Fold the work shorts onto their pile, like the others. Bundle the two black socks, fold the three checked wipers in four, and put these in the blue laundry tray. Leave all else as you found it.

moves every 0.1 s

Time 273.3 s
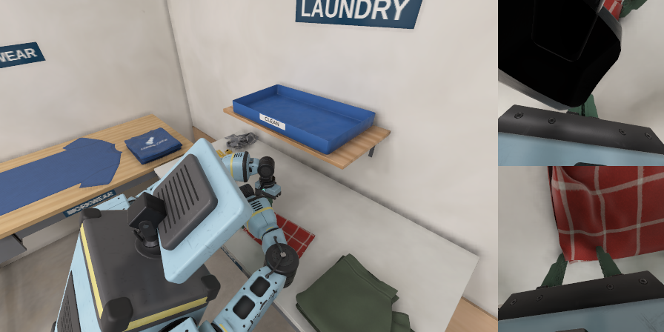C536 R495714422505600501576497435055e520661350 L517704449504599490424509564002e438651454

R500504500
hold
R500504500
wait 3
R501504500500500500490
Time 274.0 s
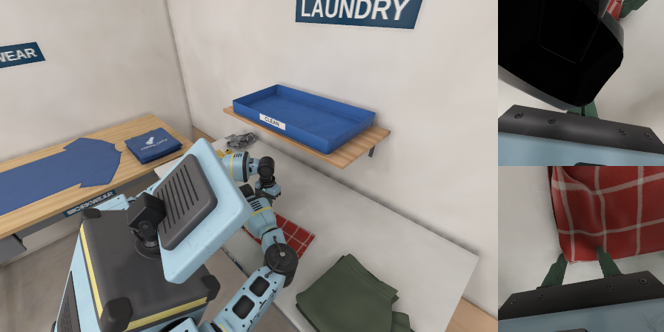C536 R495714422506600501576496435055e520661350 L517704449504599490424509564002e438651454

R501504499500500500490
R502503499500500501490
R502503499
R502504499501500500490
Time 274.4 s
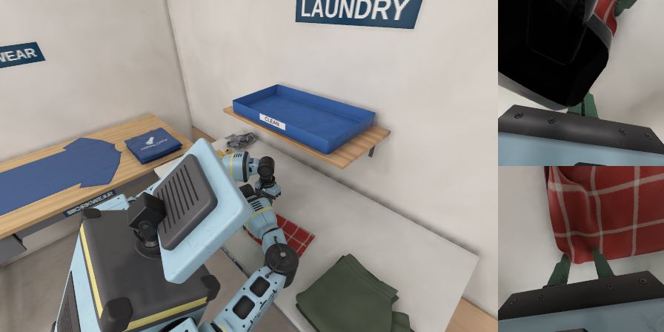C536 R496714421506600500576496435034e520661350 L517704449504599490424509564002e438651454

R502504498500500500490
R501504498500500500495
R502503498
R502504498500500500492
